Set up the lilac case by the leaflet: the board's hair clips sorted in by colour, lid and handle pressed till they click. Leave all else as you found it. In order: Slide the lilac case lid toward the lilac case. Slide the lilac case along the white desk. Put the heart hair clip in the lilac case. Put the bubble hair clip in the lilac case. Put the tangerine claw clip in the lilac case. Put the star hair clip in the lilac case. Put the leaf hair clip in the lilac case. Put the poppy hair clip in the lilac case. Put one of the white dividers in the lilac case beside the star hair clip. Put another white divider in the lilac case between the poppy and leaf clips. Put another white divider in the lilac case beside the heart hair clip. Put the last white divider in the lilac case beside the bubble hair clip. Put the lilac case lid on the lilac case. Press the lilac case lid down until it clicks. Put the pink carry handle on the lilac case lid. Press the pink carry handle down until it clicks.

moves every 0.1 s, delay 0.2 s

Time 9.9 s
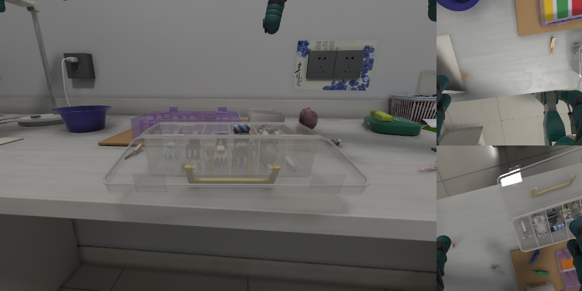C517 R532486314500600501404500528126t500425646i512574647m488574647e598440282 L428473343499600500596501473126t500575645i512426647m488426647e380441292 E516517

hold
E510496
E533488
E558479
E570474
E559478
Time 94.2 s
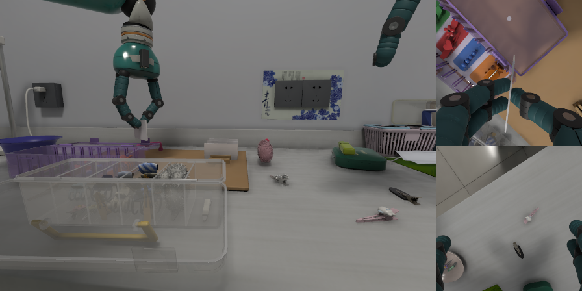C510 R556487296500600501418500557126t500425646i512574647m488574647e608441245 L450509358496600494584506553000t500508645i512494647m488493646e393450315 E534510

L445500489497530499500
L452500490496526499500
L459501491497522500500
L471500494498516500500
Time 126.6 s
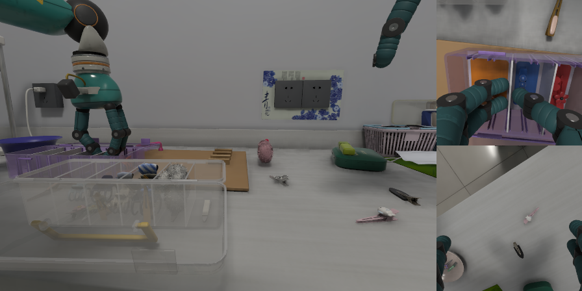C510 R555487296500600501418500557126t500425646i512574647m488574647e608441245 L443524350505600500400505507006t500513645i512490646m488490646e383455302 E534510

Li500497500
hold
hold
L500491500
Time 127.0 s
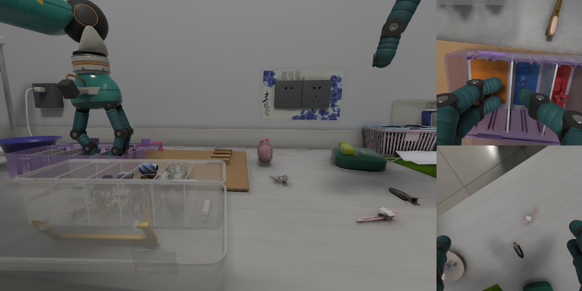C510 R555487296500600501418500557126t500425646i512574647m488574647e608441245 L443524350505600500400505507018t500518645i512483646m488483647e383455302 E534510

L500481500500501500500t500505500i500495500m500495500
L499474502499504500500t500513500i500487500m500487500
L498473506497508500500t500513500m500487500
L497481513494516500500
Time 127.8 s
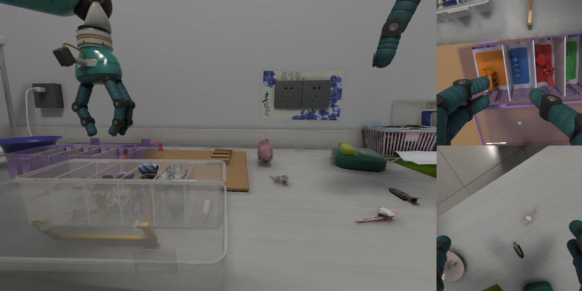C510 R555487296500600501418500557126t500425646i512574647m488574647e608441245 L441511358503599487410508542045t500532645i512470647m488470647e389453310 E534510

L491501533486542491500
L491501532486540489500
L492501532487538488500e547500535
L493504528489532488500
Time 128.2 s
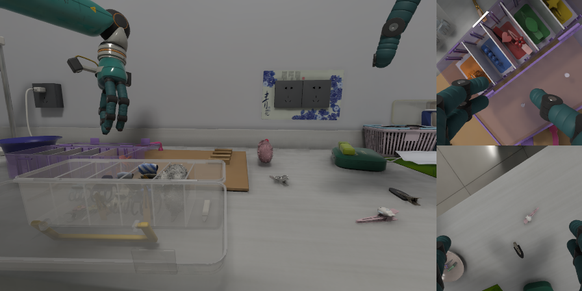C510 R555487295500600501418500557126t500425646i512574647m488574647e608441245 L437512372500593463452532581045t500532645i512470647m488469647e405451326 E534510

L494507523491526489500
L494512519492522490500
L495513515493517492500
L497511510496512495500
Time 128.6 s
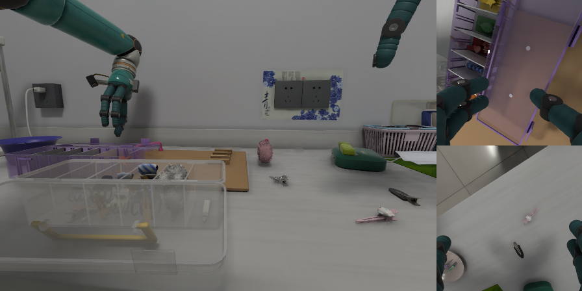C510 R555487296500600501418500557126t500425646i512574647m488574647e608441245 L434514382497586449494551586045t500532645i512470647m488469647e425457338 E534510

L499506505499506498500
L499501502
hold
hold
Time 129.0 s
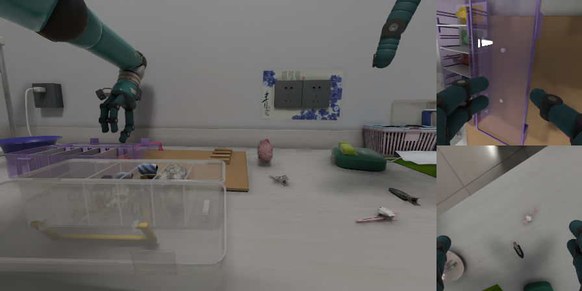C510 R555487295500600501418500557126t500425646i512574647m488574647e608441245 L433517385496584446507555583045t500532645i512470647m488469647e434463342 E534510

L498506501
L497512502
L497515503
L497515502
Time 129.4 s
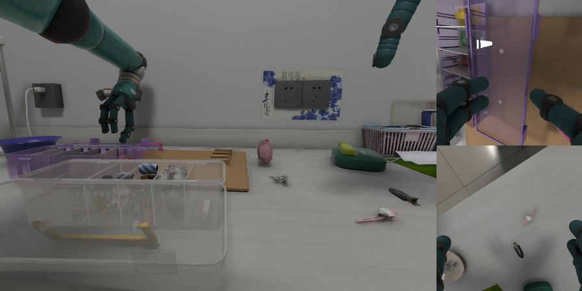C510 R555487295500600501418500557126t500425646i512574647m488574647e608441245 L432519385496584446506554584045t500532645i512470647m488469647e435465342 E534510

L497511497
Re500500500 L498507491e479484494
L498502487
L499499486
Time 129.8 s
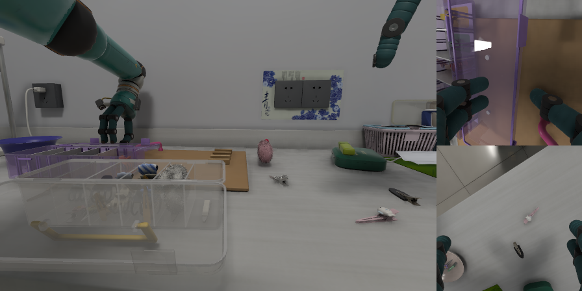C510 R555487296500600501418500557126t500425646i512574647m488574647e608441245 L431525384495584446506555584045t500532645i512470647m488469647e432465341 E534510

L499496492
L500492497
L500485499
L500480499
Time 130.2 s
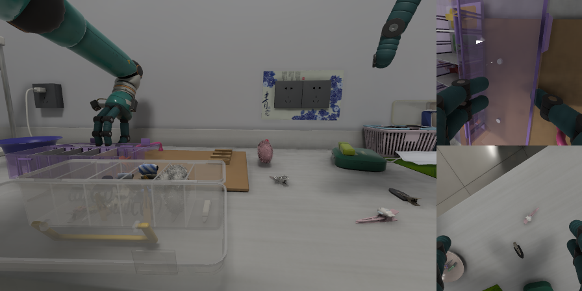C510 R558488296500600501418500557126t500425646i512574647m488574647e610443245 L433525381495584446507554584046t500532645i512470647m488469647e427460340 E534510

L500476497503500500500
L499473493506500500500t500499501
L498473487511500499500
L498475482516500498500t500499500
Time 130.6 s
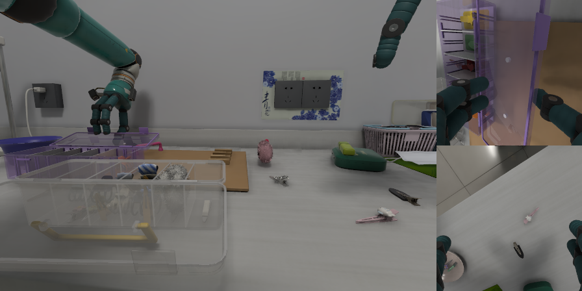C510 R558488296500600501418500557126t500425646i512574647m488574647e610443245 L433516381495586449507552585046t500532645i512470647m488469647e421454336 E534510

L497479477520500498500
L498483475522500498500
L498488472524500498500
L498493471525500498500e457525452
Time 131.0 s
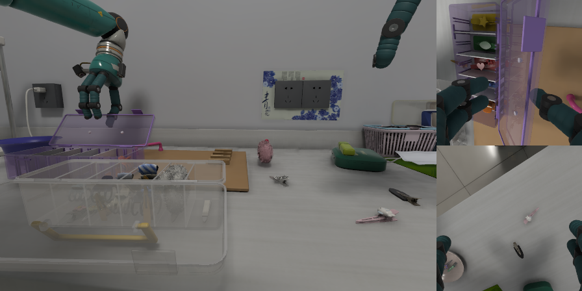C510 R558488296500600501418500557126t500425646i512574647m488574647e610443245 L432505372498597477508523597045t500531645i512470647m488469647e398452319 E534510

L498495471518500499500e469522460
L498497473509500499500t500504500i500497500m500497500e481510470
L499504484503500500500t500510500i500490500m500490500
L500512494502500500500
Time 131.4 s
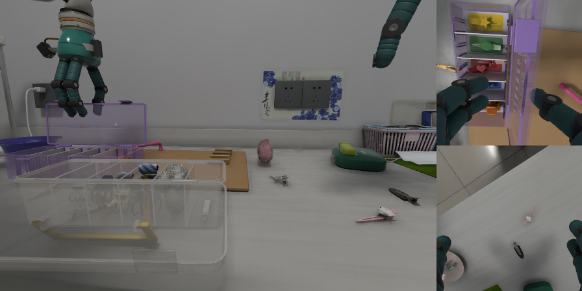C510 R555487296500600501418500557126t500425646i512574647m488574647e608441245 L429501359500600506508494600046t500532645i512469647m488469647e381459300 E534510

L500516494502500499500
L499518489504500499500
L498518487507500500500
L498516489509500500500
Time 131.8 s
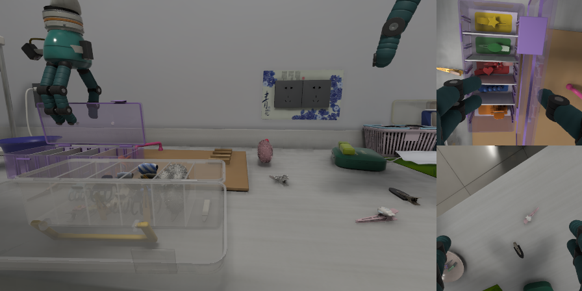C510 R555487296500600501418500557126t500425646i512574647m488574647e608441245 L429507356501600509507491599063t500541645i512461647m488460647e378460294 E534510

L499514491510500499500e491511476
L499512491509500499500e492511477
L499509488507500500500e495510481
L500505486
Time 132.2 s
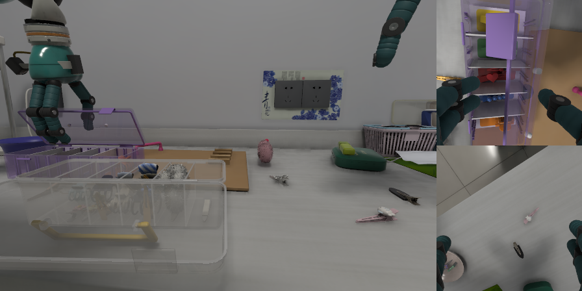C510 R555487296500600501418500557126t500425646i512574647m488574647e608441245 L429513351502597523507477597064t500541645i512460647m488460647e374464284 E534510

L500496489499500500500
L499486493497500500500
L500482498496500500500
L501484503495500500500
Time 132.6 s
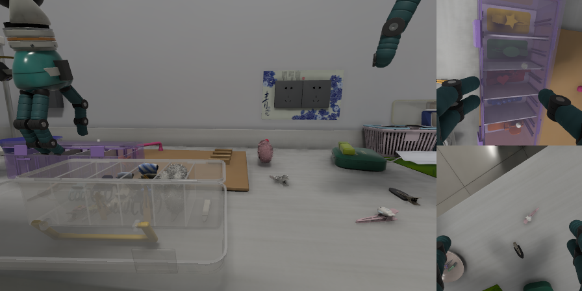C510 R555487296500600501418500557126t500425646i512574647m488574647e608441245 L428513346502597526507474596064t500541645i512460647m488460647e373466280 E534510

L501490511496500500500
L501496517497500500500e506496519
L501502517
L501507514
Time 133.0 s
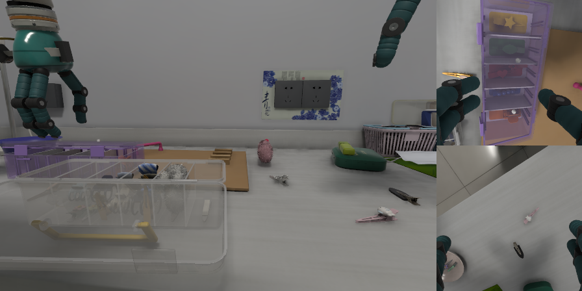C510 R555487296500600501418500557126t500425646i512574647m488574647e608441245 L429508350501598520507480598064t500541645i512460647m488460647e375463286 E534510

L500512508
L500515503
L501514501
L500513500
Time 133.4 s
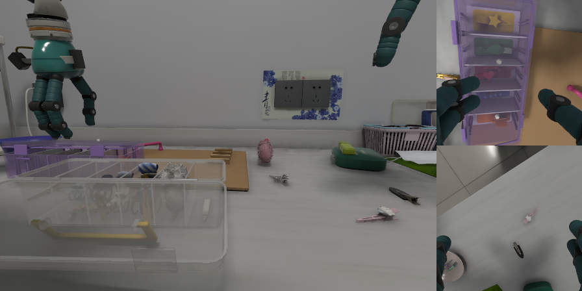C510 R555487295500600501418500557126t500425646i512574647m488574647e608441245 L429512354501598519507481598064t500541645i512460646m488460646e376462289 E534510

L500511501
L500511501
L500511501
L500511502501500500500i500497502m500498502
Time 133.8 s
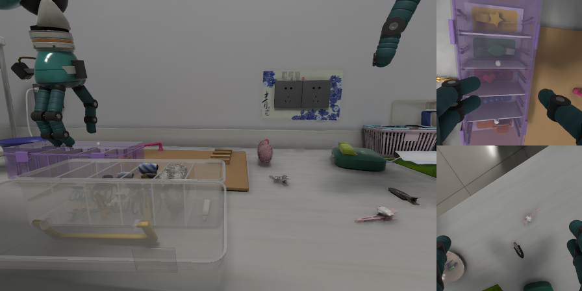C510 R555487295500600501418500557126t500425646i512574647m488574647e608441245 L429514354501598518507482598063t500541645i512461645m488461645e376461289 E534510

Lm500497502
hold
Li500496503m500496503
hold
